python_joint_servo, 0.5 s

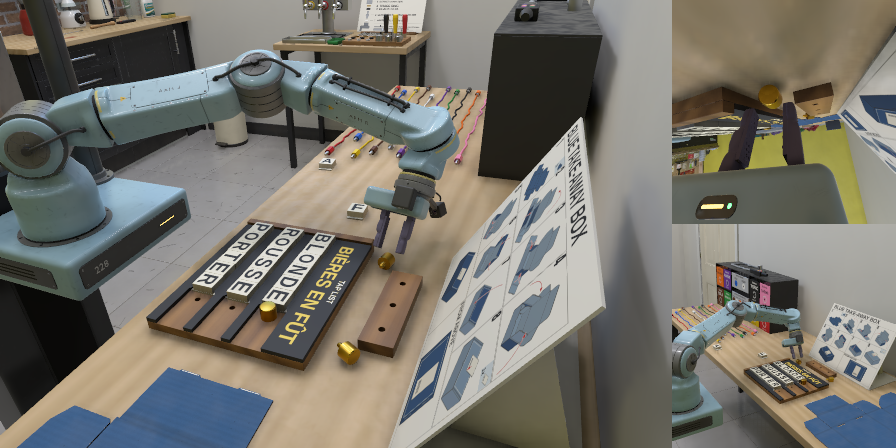R joints -39 79 -61 52 -3 96 73, 692 115 39, -10 -58 -81, 98 -18 0, 30. Torso joints 511. Base. Camera 869 -551 473, -35 80 -49, 93 38 -4
arm.servo_j([-0.684, 1.377, -1.058, 0.911, -0.056, 1.671, 1.281])
arm.gripper.move(0.030)
torso.move(0.511)
base.move(0.000, 0.000, 0.000)

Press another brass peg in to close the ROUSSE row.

arm.servo_j([-0.677, 1.409, -1.047, 0.898, -0.036, 1.649, 1.308])
